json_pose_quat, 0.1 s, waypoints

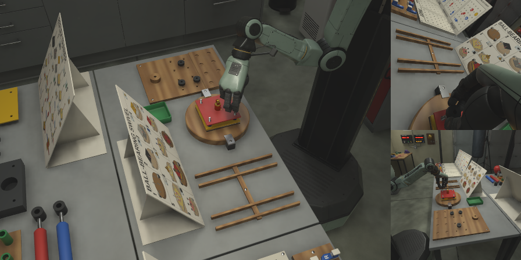R 468 -171 106, 0 0 -100, 97 26 0, 21, tips 20 36 149, 30 74 150, 8 77 149, -13 51 68. Base. Camera 1275 382 1071, -49 -45 -75, -67 75 -2
{"arm": {"position": [0.468, -0.171, 0.106], "rotation": [0.001, -0.609, -0.793, 0.001], "gripper": 0.021, "thumb": [0.020, 0.036, 0.149], "index": [0.030, 0.074, 0.150], "middle": [0.008, 0.077, 0.149], "ring": [-0.013, 0.051, 0.068]}, "base": [0.000, 0.000, 0.000]}

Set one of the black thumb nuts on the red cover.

{"arm": {"position": [0.468, -0.170, 0.096], "rotation": [0.002, -0.608, -0.794, -0.001], "gripper": 0.006, "thumb": [0.021, 0.047, 0.146], "index": [0.029, 0.068, 0.148], "middle": [0.008, 0.072, 0.148]}, "base": [0.000, 0.000, 0.001]}
